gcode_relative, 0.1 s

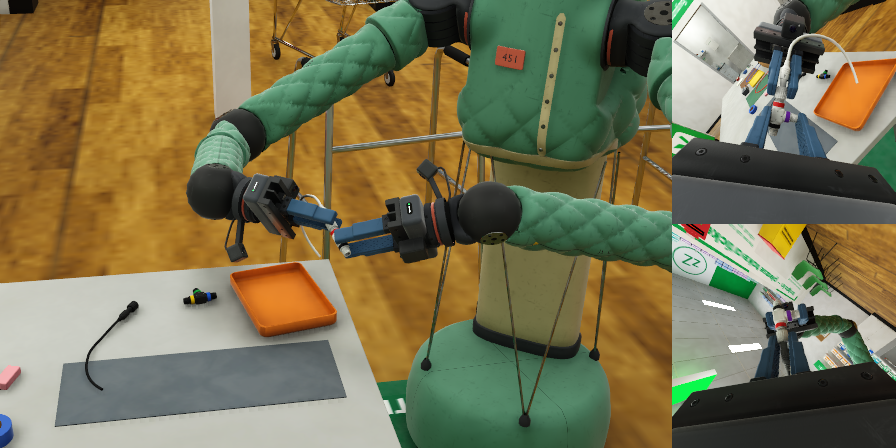R 934 -68 206, 5 100 0, -63 3 -78, 14. L 948 -32 184, 32 -90 -30, -62 4 -78, 35. Camera 2025 480 785, -81 -40 -43, -45 89 1

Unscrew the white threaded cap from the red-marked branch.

T1 G91 G1 X0.0 Y0.0 Z0.0 A-0.1 B-0.4 C0.0 S0.0
T2 G91 G1 X0.0 Y0.0 Z0.0 A0.0 B0.0 C0.0 S0.3
